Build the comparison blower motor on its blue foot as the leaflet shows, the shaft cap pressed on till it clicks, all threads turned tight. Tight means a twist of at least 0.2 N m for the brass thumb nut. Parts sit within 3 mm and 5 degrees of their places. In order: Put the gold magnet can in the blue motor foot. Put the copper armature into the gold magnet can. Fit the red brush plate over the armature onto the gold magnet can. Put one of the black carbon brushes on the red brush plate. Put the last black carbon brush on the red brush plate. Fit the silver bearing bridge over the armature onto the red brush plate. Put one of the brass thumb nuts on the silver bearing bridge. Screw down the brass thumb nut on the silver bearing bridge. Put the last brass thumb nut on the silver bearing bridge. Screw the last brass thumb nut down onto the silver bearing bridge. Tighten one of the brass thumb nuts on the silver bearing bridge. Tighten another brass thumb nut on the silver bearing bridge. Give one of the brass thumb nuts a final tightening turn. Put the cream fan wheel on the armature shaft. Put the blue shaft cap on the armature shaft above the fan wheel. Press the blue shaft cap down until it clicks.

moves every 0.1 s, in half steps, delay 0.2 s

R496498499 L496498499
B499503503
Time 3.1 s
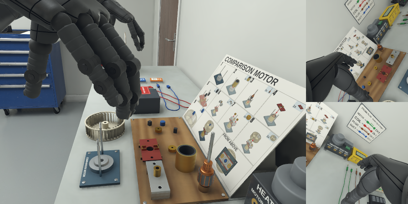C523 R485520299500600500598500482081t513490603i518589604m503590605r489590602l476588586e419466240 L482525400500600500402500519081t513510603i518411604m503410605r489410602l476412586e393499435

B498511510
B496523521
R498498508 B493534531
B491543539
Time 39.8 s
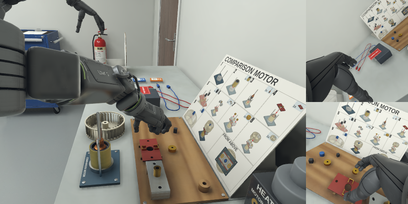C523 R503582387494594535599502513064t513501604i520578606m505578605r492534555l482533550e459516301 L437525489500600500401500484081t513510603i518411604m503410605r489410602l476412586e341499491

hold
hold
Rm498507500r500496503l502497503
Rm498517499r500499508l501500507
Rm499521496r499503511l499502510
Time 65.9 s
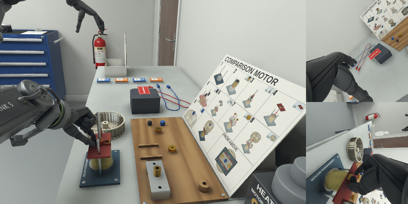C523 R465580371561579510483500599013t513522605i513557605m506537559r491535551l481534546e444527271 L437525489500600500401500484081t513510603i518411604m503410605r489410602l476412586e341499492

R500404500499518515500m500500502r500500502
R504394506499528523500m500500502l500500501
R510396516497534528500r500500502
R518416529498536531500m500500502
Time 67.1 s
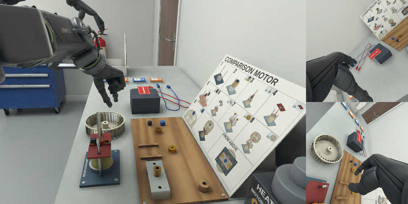C523 R478561390524597491531501595012t513522605i513557605m506536563r492534555l482532550e455509295 L437525489500600500401500484081t513510603i518411604m503410605r489410602l476412586e341499492

R567558598515538524500
R567558598517538525500e514554610
R567558598518536523500e506556609
R566558595520536521500e499558607
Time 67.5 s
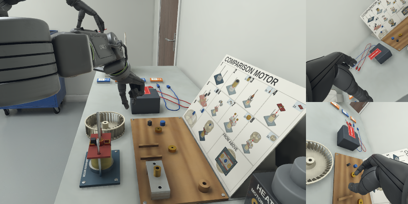C523 R488570407507600495551501586012t513522605i513557605m506536563r492534555l482532550e461516313 L437525489500600500401500484081t513510603i518411604m503410605r489410602l476412586e341499492

R562556592521536519500
R553554576520534517500
R539552553517528512500
R524544529512520508500
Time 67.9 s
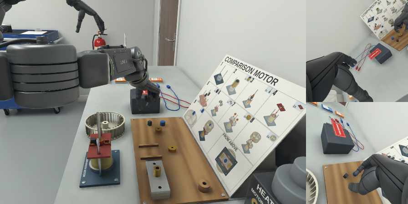C523 R499580424492600505567501574012t513522605i513557605m506536563r492534555l482532550e461525331 L437525489500600500401500484081t513510603i518411604m503410605r489410602l476412586e341499492

hold
hold
hold
hold
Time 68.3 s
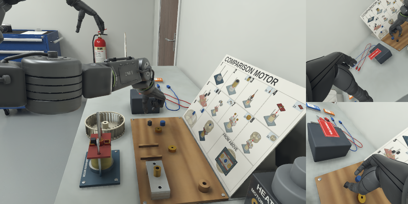C523 R503586430488598512575501566012t513522605i513557605m506536563r492534555l482532550e459532340 L437525489500600500401500484081t513510603i518411604m503410605r489410602l476412586e341499492

hold
R498520499t500499500
R498538499500498500500
R498550499
R499550497
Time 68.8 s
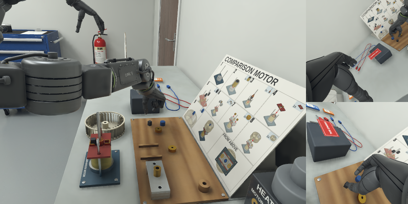C523 R503587430488599513575500566012t513522605i513557605m506536563r492534555l482532550e459533340 L437525489500600500401500484081t513510603i518411604m503410605r489410602l476412586e341499492

R499542497
R497532497
R497518497
R497508497
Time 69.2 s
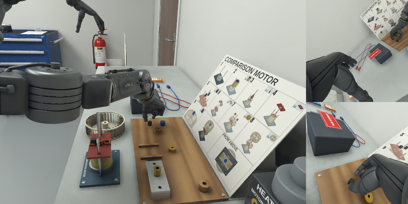C523 R503595430488598512575501567013t513521605i513557605m506536563r492534555l482532550e458538342 L437525489500600500401500484081t513510603i518411604m503410605r489410602l476412586e341499492

hold
hold
hold
Rt500506500i500496500
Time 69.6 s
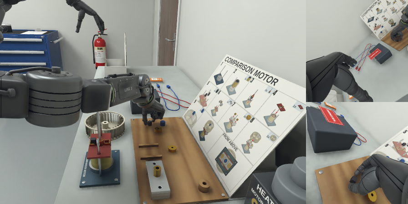C523 R503598430488598512575501567013t513521605i513557605m506536563r492534555l482532550e458539342 L437525489500600500401500484081t513510603i518411604m503410605r489410602l476412586e341499492

hold
Ri500496500
Rt500505500i500496500
Rt500505500i500496500
Ri501495500
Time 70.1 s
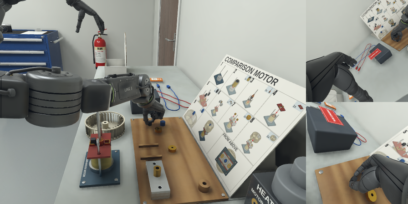C523 R503598430488598512575501567006t513526605i513553605m506536563r492534555l482532550e458539342 L437525489500600500401500484081t513510603i518411604m503410605r489410602l476412586e341499492

Rt500501500
Rt500504498i501496498m500500499
Rt501509497i501492497m500500497r500500498l501501498
Rt501510496
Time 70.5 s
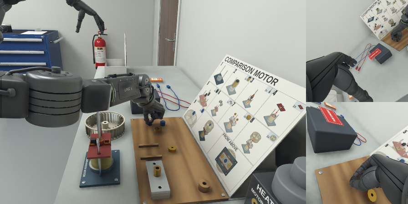C523 R503598430488598513575501567002t513528605i513550606m506536563r492534555l482532550e458539342 L437525489500600500401500484081t513510603i518411604m503410605r489410602l476412586e341499492

R497488497501498498500t501509497m500500497r500500498
R497470497501494498500m500500497r500500498l500500498
R491450482500486500500i501492497r500500498e509472471
R479440455500474500500m500500497r500500498l500500498e519468441
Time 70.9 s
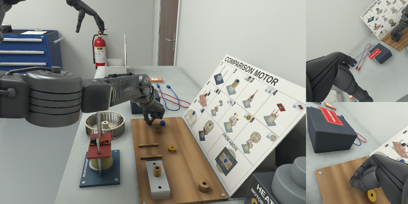C523 R503597430488599512574500567001t513530604i513550605m506537559r492534553l482533548e458539342 L437525489500600500401500484081t513510603i518411604m503410605r489410602l476412586e341499492

R465438427500462500500e523468411
R455440407502456501500m500500497r500500498l501501498e517474384
R448442397501452503500
R445444391499450502500
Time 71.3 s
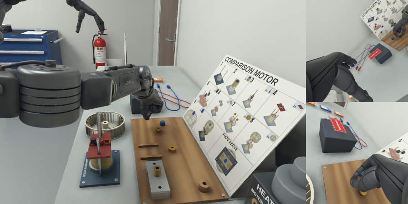C523 R499588423487599511564500577001t513530604i513550605m506537556r492534551l482533546e461534333 L437525489500600500401500484081t513510603i518411604m503410605r489410602l476412586e341499492

R444444389499450502500m500501498r500501498l500500498
R444444389499450502500
R444444389499450502500
R446444390499448502500
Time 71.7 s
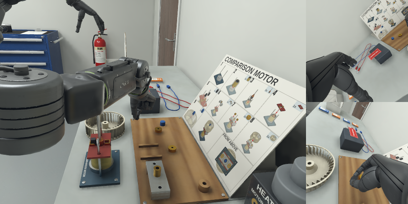C523 R491579405485599507540500591001t513530604i513550605m506537554r492535549l482534544e462531314 L437525489500600500401500484081t513510603i518411604m503410605r489410602l476412586e341499492

R446444390499448502500r500501499l500501500e476490414
R444444389499448502500e472484417
R448454397499450502500
R453472407499452502500
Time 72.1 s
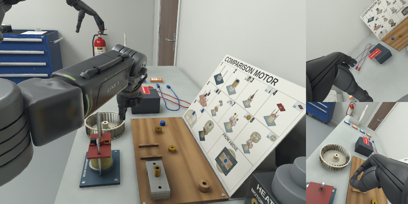C523 R482570387484599502513500599001t513530604i513550605m506538553r492536548l482534543e458530297 L437525489500600500401500484081t513510603i518411604m503410605r489410602l476412586e341499492

R464498429499460502500
R478524457
R489534482
R496526494
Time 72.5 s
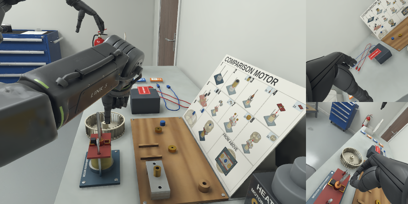C523 R475566373484599498488500599001t513530604i513550605m506538553r492536547l482535543e454529286 L437525489500600500401500484081t513510603i518411604m503410605r489410602l476412586e341499492

hold
hold
hold
hold
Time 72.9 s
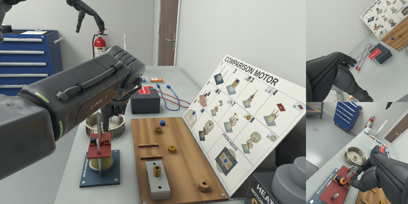C523 R474570372483598497485500599001t513530604i513550605m506538553r492536547l482535543e453532285 L437525489500600500401500484081t513510603i518411604m503410605r489410602l476412586e341499492

R497508495500504500500
R496520492500506500500
R496532492500506500500
R497538495
R499534497
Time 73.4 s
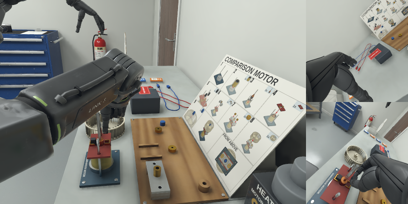C523 R474572372483598498487500599001t513530604i513550605m506538553r492536547l482535543e453532285 L437525489500600500401500484081t513510603i518411604m503410605r489410602l476412586e341499492

R498524499
R498518499
R497514497
hold
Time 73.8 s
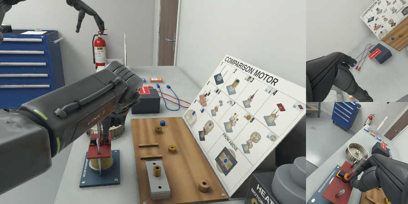C523 R474577371483598498488500599001t513530604i513550605m506538553r492536547l482535543e452535284 L437525489500600500401500484081t513510603i518411604m503410605r489410602l476412586e341499492

hold
hold
hold
hold
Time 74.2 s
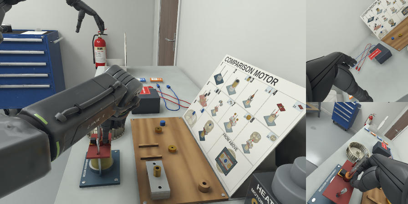C523 R474579371483598498488500599001t513530604i513550605m506538553r492536547l482535543e452536284 L437525489500600500401500484081t513510603i518411604m503410605r489410602l476412586e341499492

R500500500
hold
R501502498
R499504497
R499504497
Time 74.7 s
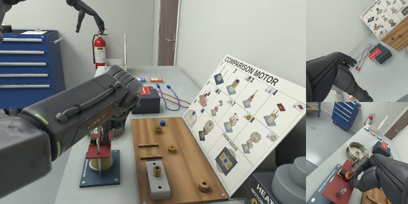C523 R474579372483598498488500599001t513530604i513550605m506538553r492536547l482535543e452536284 L437525489500600500401500484081t513510603i518411604m503410605r489410602l476412586e341499492

hold
hold
hold
Rt501506498i501494498
Rt500502500i500498500
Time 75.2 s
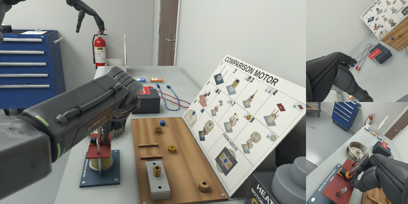C523 R474580371483598498488500599001t513530604i513550605m506538553r492536547l482535543e452536284 L437525489500600500401500484081t513510603i518411604m503410605r489410602l476412586e341499492

Rt500499500i500501500
Rt500499500i500501500
Rt500498500i500502500
Rt500498500i500502500
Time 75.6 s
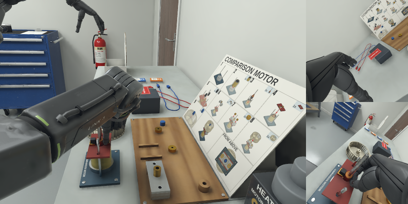C523 R474580371483598498488500599003t513529604i513552605m506538553r492536547l482535543e452536284 L437525489500600500401500484081t513510603i518411604m503410605r489410602l476412586e341499492

Rt500496500i500504500
Rt500495500i500503500m500500502r500499502l500499502
Rm500500505r500499503l500499503
Rl501498503
Rm499500505r500499505l500499504
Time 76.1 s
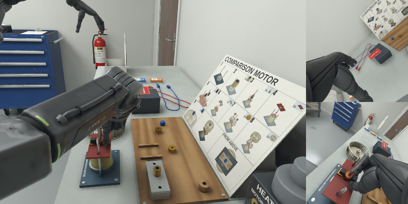C523 R474580371483598498488500599010t513524604i513556605m506538554r492535548l482534544e452536284 L437525489500600500401500484081t513510603i518411604m503410605r489410602l476412586e341499492

R499488497t500499500i500501500m499500502
R499476497m500500502r500499504l500500503
R498468499m500500502e503478499
R498468499e504478501
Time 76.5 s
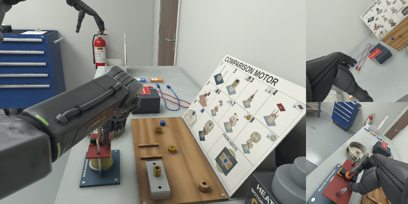C523 R474579371483598498488500599012t513523604i513556605m505537559r492534554l482533548e452536284 L437525489500600500401500484081t513510603i518411604m503410605r489410602l476412586e341499492

Rl500500501e502486501
R499488497m500500501
hold
hold
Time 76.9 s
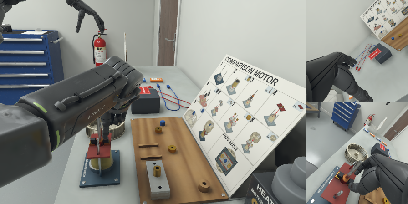C523 R474575372483598498488500599012t513522604i513557605m505537561r492534555l482533550e452533284 L437525489500600500401500484081t513510603i518411604m503410605r489410602l476412586e341500492

Rm500499501
hold
Rt500499500i499501500m500500501
Rt500492502i500509502m500500508r500499505l501500501
Rt500481502i500518502m498512530r499502523l501498512
Rt500472499i503526499m497531540r498524543l499509532
Rt500475497i505523497m498549533r497548541l495536539
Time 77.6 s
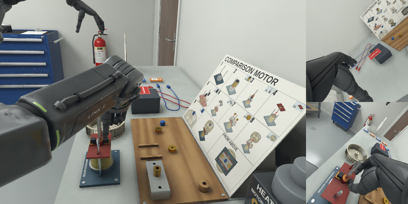C523 R474574371483598498488500599019t512518605i513562607m505536567r492533558l482533551e452533284 L437525489500600500401500484081t513510603i518411604m503410605r489410602l476412586e341499492

Rm500538515r499549524l493554524
Rm501523502r500531506l495544506
Rm501511499r500515499l499524494
Rr500509499l500509496
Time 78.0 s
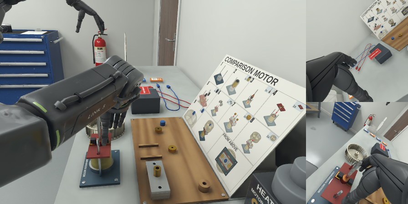C523 R474574371483598498488500599078t512492604i517587605m503578606r489573603l478563592e452533284 L437525489500600500401500484081t513510603i518411604m503410605r489410602l476412586e341499492

Rm500504500
hold
hold
R508482494501514498500t500509501i500493501m500495500r500496500l500497502
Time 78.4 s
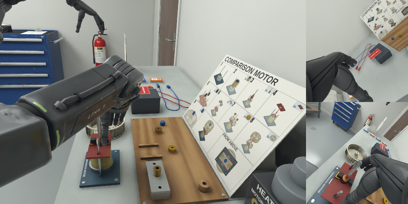C523 R474574371483598498488500599081t512490603i518589604m504590605r490590603l476588586e452533284 L437525489500600500401500484081t513510603i518411604m503410605r489410602l476412586e341499492

R521466488501526496500t500515501i500487501m500489500r500490500l501493504
R544462476500538494500t500516501i500486501m500488500r500489499l501492504
R563468468501544492500t500513500i500489500m500488500r500490499l501491504
R578474462499546491500t500513500i500489500m500488500r500489500l500490503
R583478460499548491500t500506500i500489500m500488500r500488500l500490502
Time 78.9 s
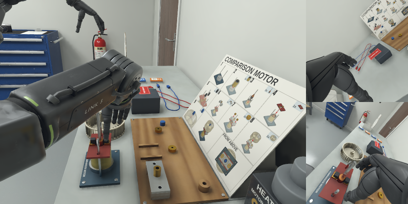C523 R477571370484599500500500600063t512503604i518577605m504580605r490581602l477582589e451531282 L437525489500600500401500484081t513510603i518411604m503410605r489410602l476412586e341499492

R582480462499548491500t500506500i500496500m500489500r500488500l500489501
R579484463499548491500i500496500m500495500r500495500l500496500
R573492465499546491500t500503500i500497500m500499500r500496500l500496500e496482492
R566500467497546491500t501517497i500488498m500497499
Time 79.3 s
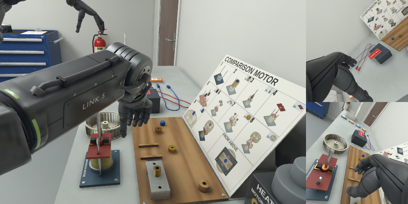C523 R491567364489599503526500596040t512513604i518565606m504566605r490567602l477569592e450528279 L437525489500600500401500484081t513510603i518411604m503410605r489410602l476412586e341499492

R556516472496546492500t500501500i500498500m500499500
R545530479494546492500i500502500m500499500
R532548485494548492500
R520560490494546492500
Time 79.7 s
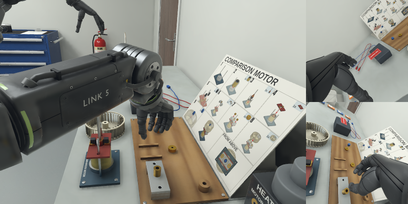C523 R503567359494600503551500586024t513524603i518558605m504563605r490564602l477565592e449526278 L437525489500600500401500484081t513510603i518411604m503410605r489410602l476412586e341499492

R511564493496542494500
R503558497497534495500
R499540497
R498520499499510497500
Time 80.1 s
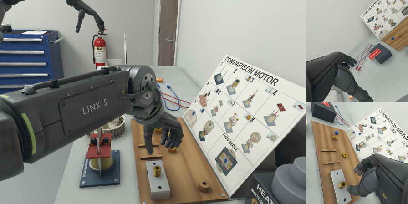C523 R508576357498600501572500570034t512517604i518563605m504563605r490563602l477565592e449528278 L437525489500600500401500484081t513510603i518411604m503410605r489410602l476412586e341499492

hold
hold
hold
R499520497
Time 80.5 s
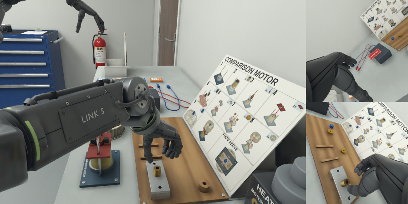C523 R508581357500600500578500563034t512516604i518563605m504563605r490563602l477565592e449530279 L437525489500600500401500484081t513510603i518411604m503410605r489410602l476412586e341499492

R499538497
R498550499
R498550499e504514508
R496542499e504512508
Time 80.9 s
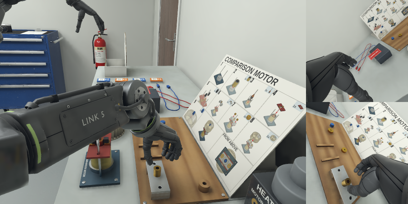C523 R508583357500600500578500563034t512516604i518563605m504563605r490563602l477565592e450531279 L437525489500600500401500484081t513510603i518411604m503410605r489410602l476412586e341499492

R497532497
R496518499
hold
R498502499
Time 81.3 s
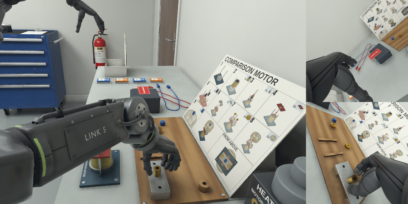C523 R508591357500600500578500563034t512516604i518563605m504563605r490563602l477565592e450533280 L437525489500600500401500484081t513510603i518411604m503410605r489410602l476412586e341499492

hold
hold
Rt500505500i500495500m500495500r500495500l500497500
hold
Ri500495500r500495500l500497500
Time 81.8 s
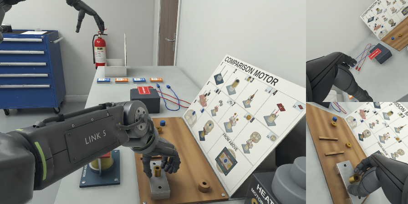C523 R508592357500600500578500563034t512516604i518563605m504563605r490563602l477565592e450534280 L437525489500600500401500484081t513510603i518411604m503410605r489410602l476412586e341499492

Rt500504500i500495500m500495500r500495500l500497500
Rt500504500i500495500m500495500r500495500l500497500
Rt500504500i500495500r500495500l500496500
Rt500504500i500495500m500495500r500495500l500495500
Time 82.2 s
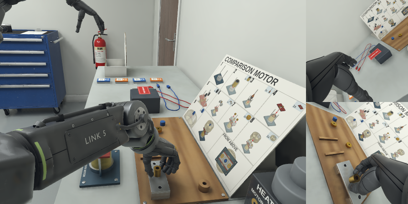C523 R508592357500600500578500563022t512522604i518556605m504556605r490556602l477561592e450534280 L437525489500600500401500484081t513510603i518411604m503410605r489410602l476412586e341499492

Rt500504500i500495500m500495500r500495500l500495500
Rt500504500i500499500m500495500r500495500l500494500
Rt500501500i500498500m499500500r500495500l500493500
R499500497t501508498i500495498m500499499l500493500
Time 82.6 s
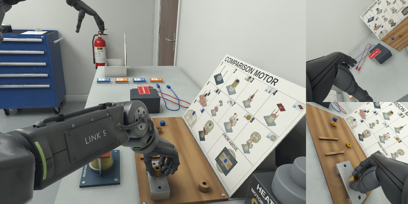C523 R508592357500600500578500563014t512525605i518552606m504551605r490550602l477556592e450534280 L437525489500600500401500484081t513510603i518411604m503410605r489410602l476412586e341499492

Rt501513495i500492497m500498498
R499490497t501512496
R498470499t501509497i499494498
R487448502t501509497i499493498m500497499
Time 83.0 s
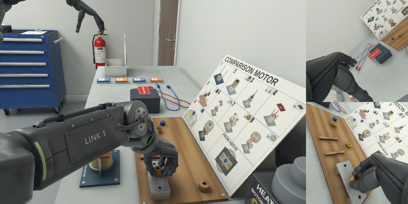C523 R508592357500600500578500563012t513527604i518551605m503551605r490546602l477549592e450534280 L437525489500600500401500484081t513510603i518411604m503410605r489410602l476412586e341499492

R470428509
R448414517t501510497i499492498
R431406524t501512496i499491497m501496498
R421404529t502513496i499490497
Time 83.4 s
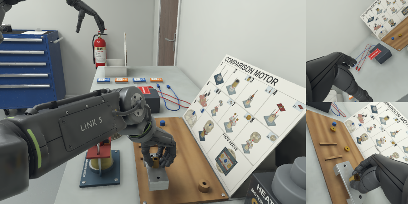C523 R505584358500600500578500563011t512528604i518552606m503551605r490546602l477548592e449531279 L437525489500600500401500484081t513510603i518411604m503410605r489410602l476412586e341499492

R417404530t502514495e498454499
R415404529e498450499
R415404529
R414404531
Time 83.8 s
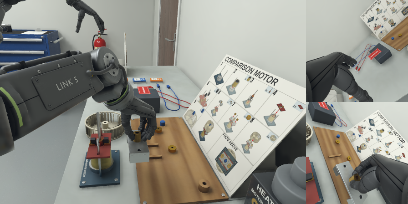C523 R493569363500600500578500563011t513528604i518551606m504551605r490546602l477548592e448525277 L437525489500600500401500484081t513510603i518411604m503410605r489410602l476412586e341499492

R414404531
R417422530e501438517
R422454527e498436518
R439492520e497448516
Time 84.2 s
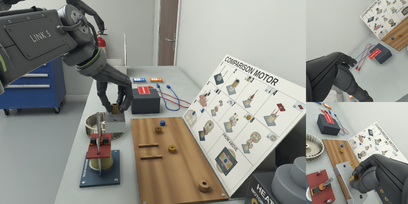C523 R479553368500600500578500563011t513528604i518552606m504552605r490546602l477548592e448517278 L437525489500600500401500484081t513510603i518411604m503410605r489410602l476412586e341499492

R461524510e499474510
R482532505
R494524500
hold
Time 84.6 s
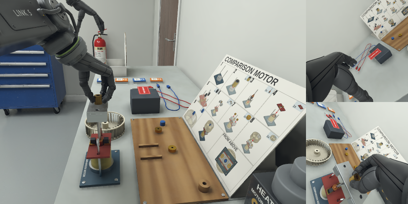C523 R470552371500600500578500563011t513528604i518552606m504552605r490546602l477548592e448509280 L437525489500600500401500484081t513510603i518411604m503410605r489410602l476412586e341499492

Rt501513496i499489496
hold
hold
R497502495509504499500
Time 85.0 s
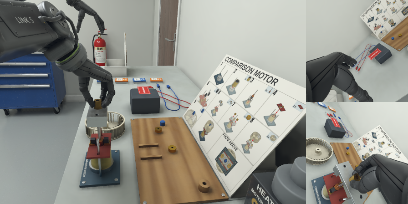C523 R470554372500600500578500563011t512528604i518551606m504552605r490546602l477548592e448509280 L437525489500600500401500484081t513510603i518411604m503410605r489410602l476412586e341499492

R496504494516506497500
hold
hold
R497504497
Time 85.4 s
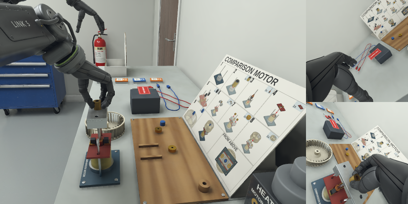C523 R470555371501600505579496561011t512528604i517551606m504551605r490546602l477548592e448510279 L437525489500600500401500484081t513510603i518411604m503410605r489410602l476412586e341499492

R498508499
R498512499
R499514497
hold
